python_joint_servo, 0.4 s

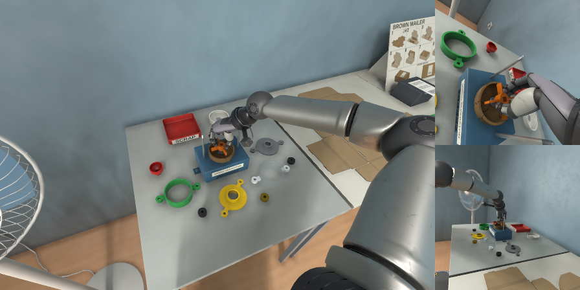R joints 124 63 45 100 -63 -39 -23, 526 -210 98, 0 0 -100, 72 69 0, 18, tips 13 23 104, 19 53 105, 5 54 105, -8 34 52. Torso joints 629. Base. Head -22 48. Camera 124 -32 581, 62 -26 -74, -38 -92 0
arm.servo_j([2.167, 1.092, 0.785, 1.737, -1.100, -0.678, -0.403])
arm.gripper.move(0.018)
arm.move_thumb(0.013, 0.023, 0.104)
arm.move_index(0.019, 0.053, 0.105)
arm.move_middle(0.005, 0.054, 0.105)
arm.move_ring(-0.008, 0.034, 0.052)
torso.move(0.629)
base.move(0.000, 0.000, 0.000)
head.move(-0.390, 0.832)

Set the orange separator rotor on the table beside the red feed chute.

arm.servo_j([2.346, 1.034, 0.810, 1.735, -1.095, -0.817, -0.209])
arm.gripper.move(0.003)
arm.move_thumb(0.014, 0.038, 0.100)
arm.move_index(0.019, 0.045, 0.103)
arm.move_middle(0.004, 0.047, 0.102)
arm.move_ring(-0.008, 0.034, 0.049)
head.move(-0.388, 0.832)
